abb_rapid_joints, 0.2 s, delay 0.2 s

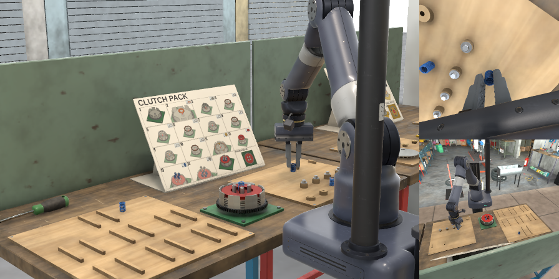R joints 24 43 86 0 51 13, 486 -195 930, 0 0 -100, 61 79 0, 16. Torso joints 546. Base. Camera -756 1048 1422, 78 -58 -23, -60 -80 -2
MoveAbsJ [24.5,42.8,86.4,-0.3,50.5,13.4], vmax, fine, tool0;
g_MoveTo 16.0;
Set_torso [546.2];
Set_base [0.0,0.0,0.0];

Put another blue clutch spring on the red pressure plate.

MoveAbsJ [17.1,31.9,94.4,-0.3,53.6,20.8], vmax, fine, tool0;
g_MoveTo 10.4;
Set_base [0.0,0.1,0.0];
